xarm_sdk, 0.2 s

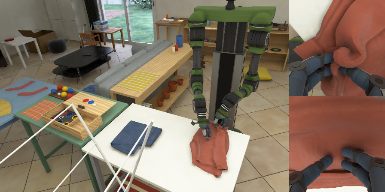R 608 80 805, 0 34 -94, -98 -19 -6, 13, tips 0 -15 145, 12 16 147, -12 14 146. L 474 115 800, 9 -7 -99, 79 -60 11, 0, tips 0 8 142, 12 -9 144, -12 -8 144. Base. Camera 1736 401 1852, -69 -50 -52, -54 84 -9
right.set_servo_cartesian([608.5, 79.5, 805.2, -176.1, 19.6, -77.8])
right.set_gripper_position(89)
right.move_thumb(0.0, -15.1, 145.4)
right.move_index(11.5, 16.4, 147.4)
right.move_middle(-11.5, 13.9, 146.4)
left.set_servo_cartesian([474.4, 114.6, 800.4, 173.7, 0.1, 52.9])
left.set_gripper_position(0)
left.move_thumb(0.0, 7.9, 141.6)
left.move_index(11.5, -8.9, 143.8)
left.move_middle(-11.5, -7.7, 143.6)
base.move(0.0, 0.0, 0.0)

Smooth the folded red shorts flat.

right.set_servo_cartesian([616.0, 75.7, 803.3, -175.6, 19.5, -77.1])
right.set_gripper_position(82)
right.move_thumb(0.0, -15.1, 145.9)
right.move_index(11.5, 13.2, 147.3)
right.move_middle(-11.5, 14.2, 146.5)
left.set_servo_cartesian([474.2, 114.9, 796.7, 173.9, 0.2, 52.9])
left.move_thumb(0.0, -12.0, 129.9)
left.move_index(11.5, 6.8, 136.3)
left.move_middle(-11.5, 6.5, 136.5)
base.move(-0.1, 0.0, 0.0)
